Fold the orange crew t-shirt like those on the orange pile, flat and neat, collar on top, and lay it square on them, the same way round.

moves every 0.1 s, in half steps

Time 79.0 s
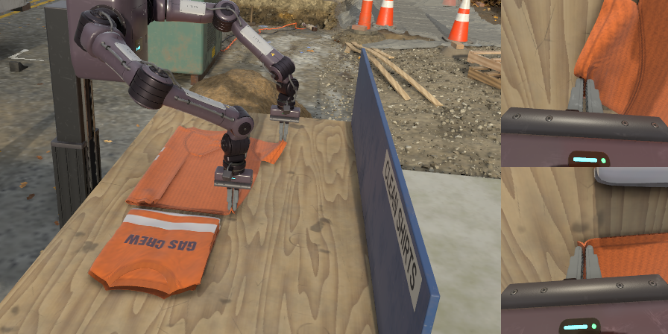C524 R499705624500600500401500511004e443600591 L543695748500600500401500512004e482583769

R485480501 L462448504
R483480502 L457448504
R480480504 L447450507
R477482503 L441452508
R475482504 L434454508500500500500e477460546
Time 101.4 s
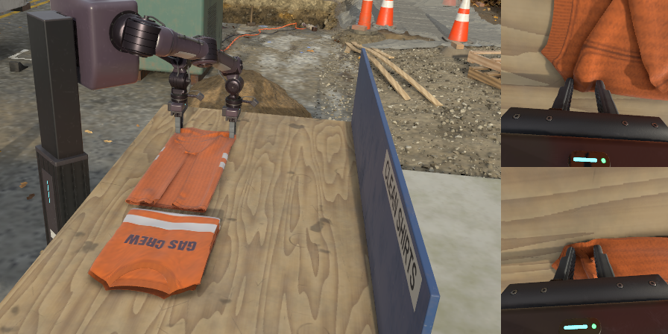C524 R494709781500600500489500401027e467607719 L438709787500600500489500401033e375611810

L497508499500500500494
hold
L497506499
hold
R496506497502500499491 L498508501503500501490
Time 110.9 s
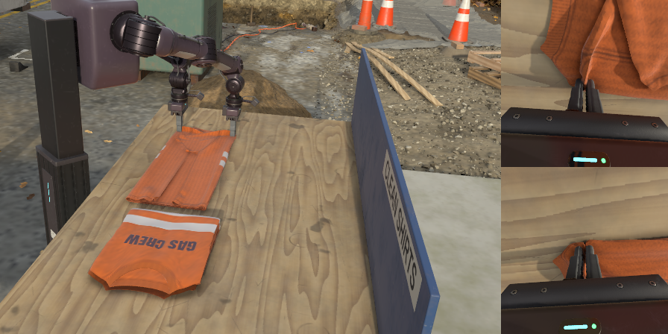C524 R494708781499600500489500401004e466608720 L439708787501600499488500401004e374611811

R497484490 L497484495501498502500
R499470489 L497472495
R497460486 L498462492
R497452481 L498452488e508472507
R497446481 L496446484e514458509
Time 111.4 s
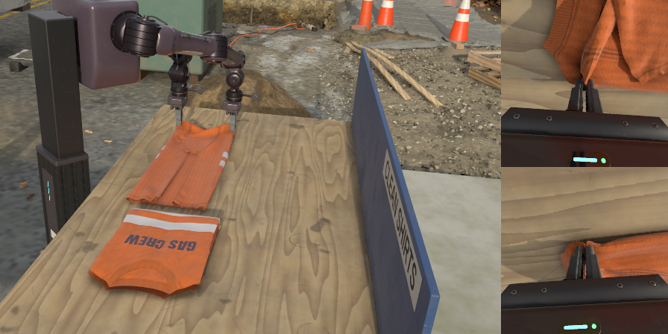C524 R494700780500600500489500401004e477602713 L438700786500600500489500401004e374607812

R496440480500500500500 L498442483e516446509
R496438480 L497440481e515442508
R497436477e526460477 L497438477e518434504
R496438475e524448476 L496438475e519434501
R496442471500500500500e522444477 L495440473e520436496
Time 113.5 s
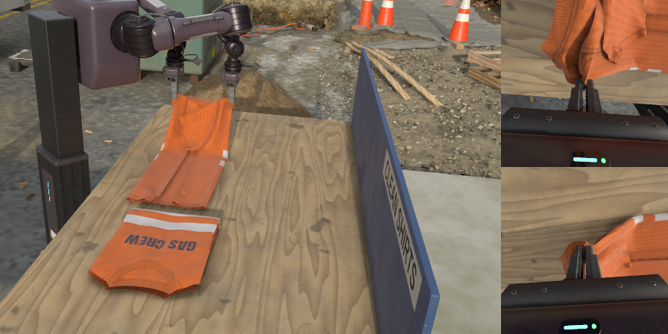C524 R492667763500600500489500401004e493574692 L437667769500600500489500401004e383569810

B491492500
B483484500
R497496490 B475476500
B468470500
B462465500
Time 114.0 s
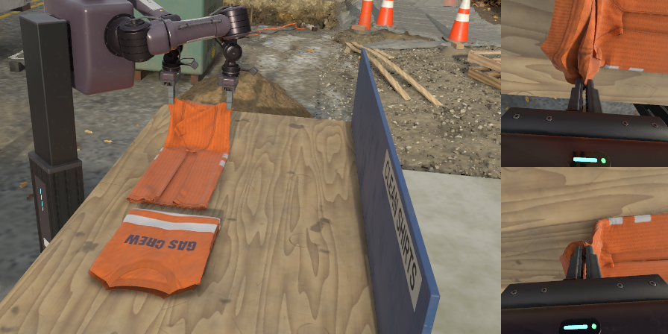C524 R490667745500600500489500401004e492574677 L435667752500600500489500401004e382569796

B457461500
B454458500
B452457500
B452456500
B453457500
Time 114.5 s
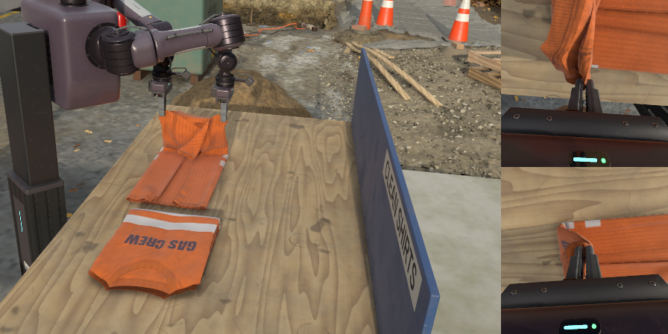C524 R487667714500600500489500401004e488574643 L432667721500600500489500401004e378569762

B455459500
B459462500
B464466500
B470472500
L497500504500500500500 B476479500
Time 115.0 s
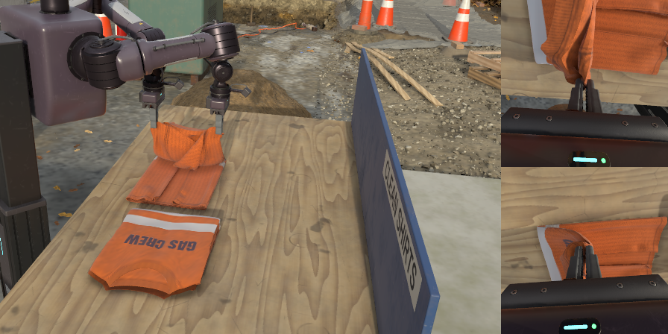C524 R485667682500600500489500401004e486574615 L429667689500600500489500401004e375569732

B483486500
B492493500
hold
hold
hold
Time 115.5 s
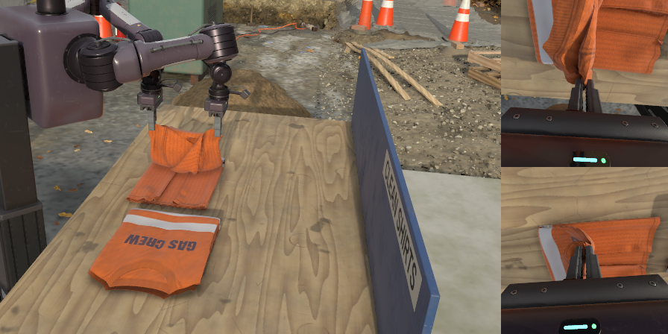C524 R484668680500600500489500401004e485574609 L428668686500600500489500401004e375569727

hold
L496496493
hold
hold
hold
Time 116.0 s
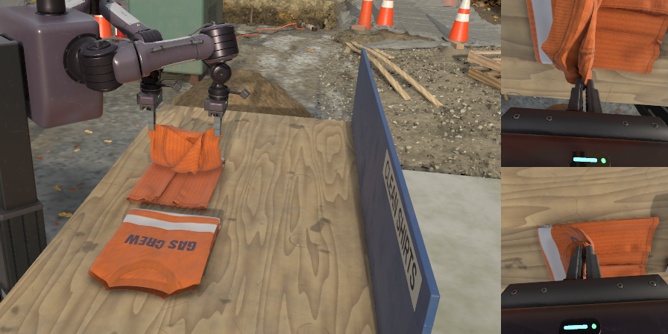C524 R484667679500600500489500401004e485574608 L428667685500600500489500401004e375569727

hold
hold
hold
hold
hold
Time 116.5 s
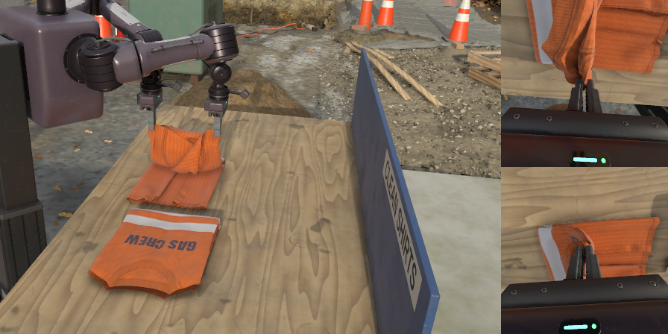C524 R484667679500600500489500401004e485574608 L428667685500600500489500401004e375569727

hold
R499498498
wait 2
R495502491502500499500 L495500491502500499500
R492506484504500500500 L491504482504500498500
R492512472509500500500 L491512471508500498500
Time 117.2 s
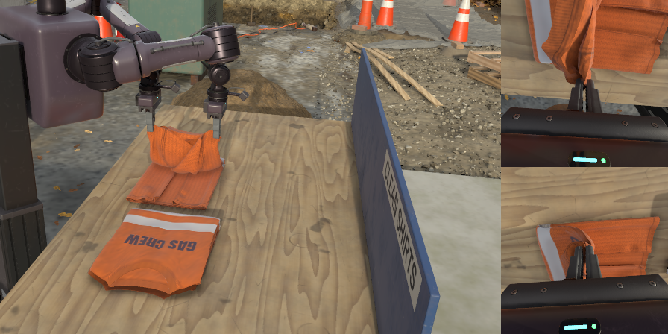C524 R483668677500600502489502401004e486574606 L427668683501600502489502401004e375569726

R494518463512500498500 L492518463512500498500
R494526454514500497500 L493526456515500499500
R492532450515500499500 L492532450515500499500
R492538450515500499500 L491538448515500499500
R491542448517500498500 L491542448515500499500e575510436
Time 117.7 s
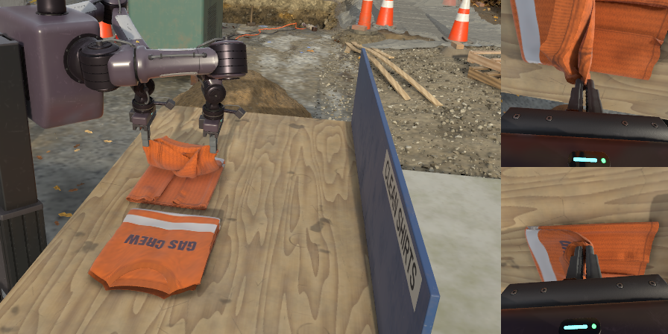C524 R481677664502599516489516402004e492579588 L426677671502599516489516402004e391574717

R489546449517500498500 L490546451515500499500e575504424
R489546449515500499500 L490546451515500499500e568520423
R491548453513500500500 L490548451514500497500
R490548455513500500500 L490548455512500498500
R490544460512500498500 L490544460511500499500
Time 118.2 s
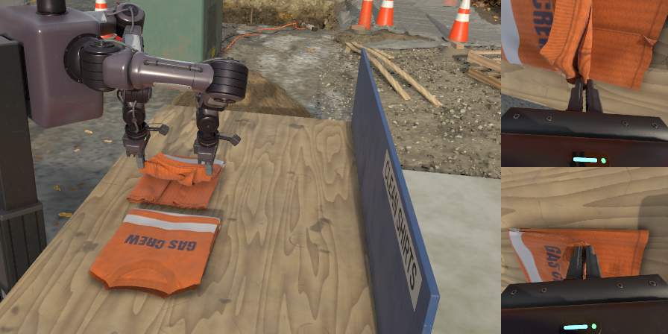C524 R479691651503596529489529405004e492587569 L424691658503596529490529405004e408581697

R491540462510500497500 L489542463510500497500e527550448
R491534466506500499500 L491536466506500499500e518546457
R491530471504500500500 L491530471504500500500
R493522479 L492520477
R493514483502500499500 L493514483
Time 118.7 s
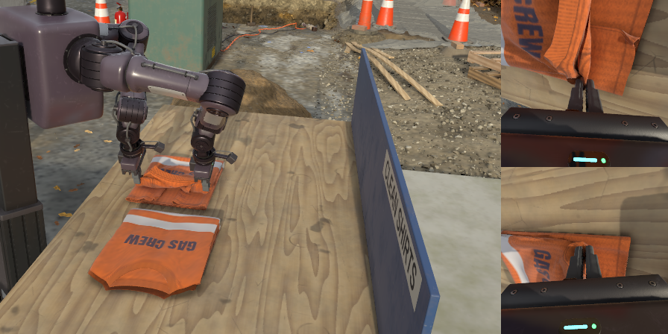C524 R478699643503594534490534407004e491591559 L422699649504594534490534407004e413591685

R495506491
hold
hold
L497500499
hold
hold
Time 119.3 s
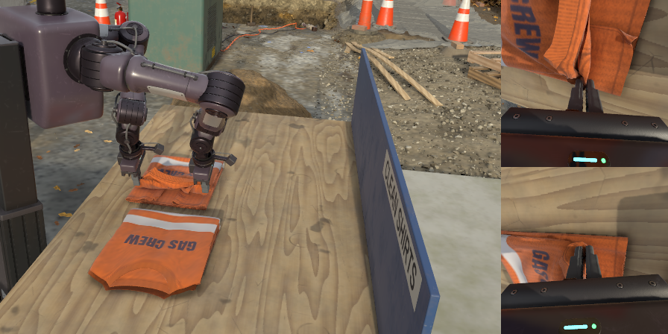C524 R478700642504594534490534407004e490592558 L422700649504594534490534406004e414592684

R498498501
hold
hold
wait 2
R496500497496500500500 L496502497497502499500
R496504497493500499514 L496504497494502501514
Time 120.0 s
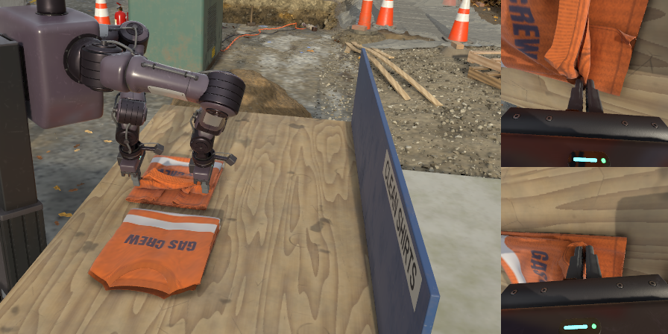C524 R478700642503595532490532406004e491592559 L422700648504595532489533406004e414592684

R497502499491500500500e506494529 L496504497492500502500
R496502497491500500534 L496502497491500500534
R497500499491500500500 L496500497491500500500
R496498497491500500500 L497498499491500500500
hold
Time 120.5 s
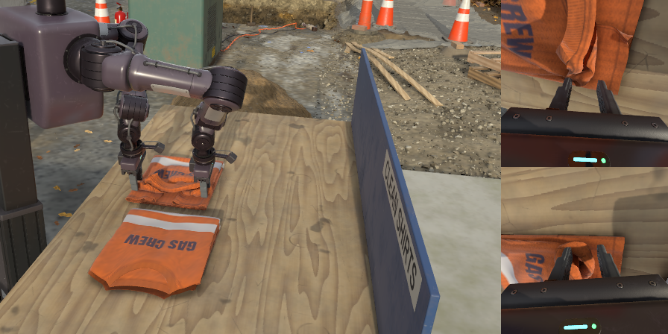C524 R478701642503597525489525404038e492591565 L422701648503597525489525404038e411592690

R497498499498500501500
hold
hold
hold
L496500502
R496500502 L495500503
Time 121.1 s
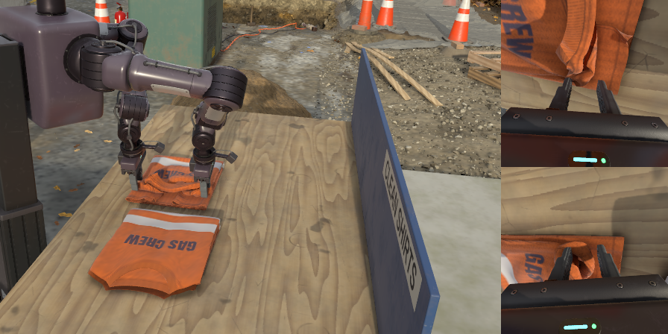C524 R478701642503597524489524404038e492591565 L422701648503597525489525404038e411592690

L495500503
R496500500
L496500502
hold
hold
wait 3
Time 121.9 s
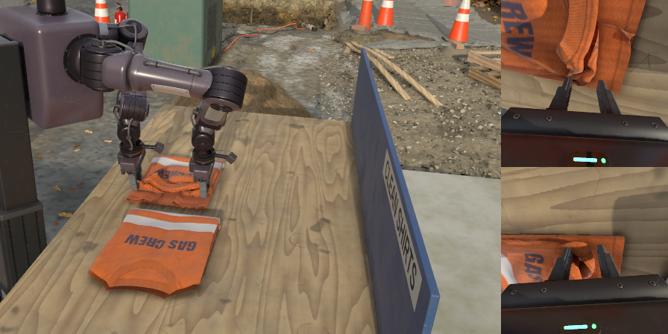C524 R477701642503597524489524404038e492591565 L421701649503597525489525404038e411592691

R498484501494500501500 L500486500492500502500
R498472505487500500497 L501472502486500503497
R496466518485500501500 L505466509483498502500
R493464529483500502484 L508466516483500502484
R491468543480500501500 L517470523480500501500
